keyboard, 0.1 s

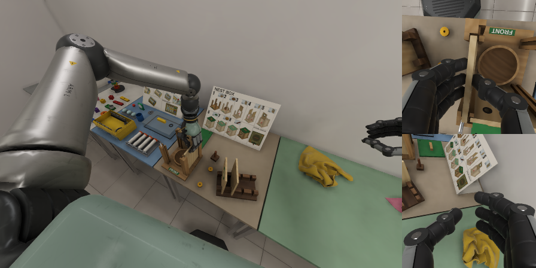R 527 319 272, -41 58 70, 66 -35 67, 17, tips 0 -18 145, 23 16 146, 0 16 146, -23 16 146. L -49 546 400, -2 96 -26, -86 12 49, 2, tips 0 11 144, 23 -9 147, 0 -9 146, -23 -9 146. Base. Head 20 48. Camera 729, 0 75 66, 100 0 0

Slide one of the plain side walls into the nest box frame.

L> f5 x2
